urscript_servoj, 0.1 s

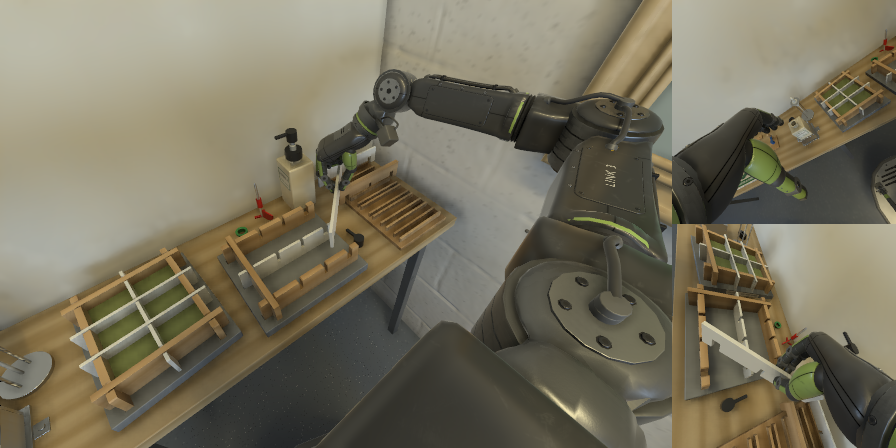R joints 89 80 -91 95 112 -57 -38, 462 -386 920, -2 0 -100, 70 72 -1, 2, tips 15 36 124, 23 53 125, 6 52 125, -10 42 56, -22 42 51. L joints 27 115 32 136 -58 86 -126, 249 259 1176, 0 0 -100, -100 0 0, 96, tips 15 12 123, 21 -106 124, 4 -106 125, -13 -107 122, -28 -104 102. Torso joints 374. Base. Head -41 47. Camera 80 -53 1343, 51 -45 -73, -66 -75 0
servoj([1.5465, 1.3937, -1.5937, 1.6559, 1.9474, -0.9982, -0.6575]) # right
rq_move(250) # right
set_thumb([0.015, 0.036, 0.124]) # right
set_index([0.023, 0.053, 0.125]) # right
set_middle([0.006, 0.052, 0.125]) # right
set_ring([-0.010, 0.042, 0.056]) # right
set_little([-0.022, 0.042, 0.051]) # right
servoj([0.4718, 2.0101, 0.5570, 2.3739, -1.0175, 1.4933, -2.1972]) # left
rq_move(0) # left
set_thumb([0.015, 0.012, 0.123]) # left
set_index([0.021, -0.106, 0.124]) # left
set_middle([0.004, -0.106, 0.125]) # left
set_ring([-0.013, -0.107, 0.122]) # left
set_little([-0.028, -0.104, 0.102]) # left
set_torso([0.374])
set_base([0.000, 0.000, 0.0000])
set_head([-0.7159, 0.8223])

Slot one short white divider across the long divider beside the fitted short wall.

servoj([1.5720, 1.3098, -1.6098, 1.6499, 1.9949, -1.0385, -0.7428]) # right
rq_move(255) # right
set_thumb([0.015, 0.045, 0.122]) # right
set_index([0.022, 0.049, 0.123]) # right
set_middle([0.006, 0.048, 0.123]) # right
set_ring([-0.011, 0.042, 0.056]) # right
servoj([0.4695, 2.0159, 0.5617, 2.3642, -1.0119, 1.4953, -2.2030]) # left
set_torso([0.372])
set_base([0.000, 0.000, -0.0002])
